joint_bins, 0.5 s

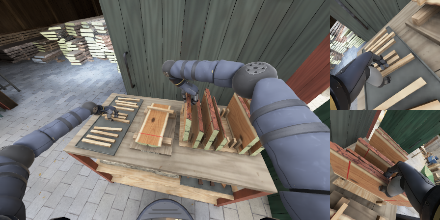R joints 102 5 -115 58 90 -109 143, 615 -138 1088, -1 -6 -100, -12 -99 6, 17, tips 16 26 125, 21 58 125, 9 58 125, -13 58 121, -27 57 109. L joints 53 50 -63 69 66 -43 4, 652 367 891, -1 0 -100, -98 22 1, 28, tips 15 -25 124, 24 -69 126, 6 -68 125, -10 -40 66, -21 -39 60. Torso joints 783. Base. Head 0 45. Camera 133 1 1497, 71 0 -71, 0 -100 0

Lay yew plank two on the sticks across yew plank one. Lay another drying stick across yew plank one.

139 175 154 166 145 157 133 2 128 128 128 128 127 127 128 132 131 128 129 129 128 129 128 128 128 128 128 129 128 127 76 128 128 128 128 128 128 128 128 128 128 128 128 128 128 128 128 128 128 128 128 128
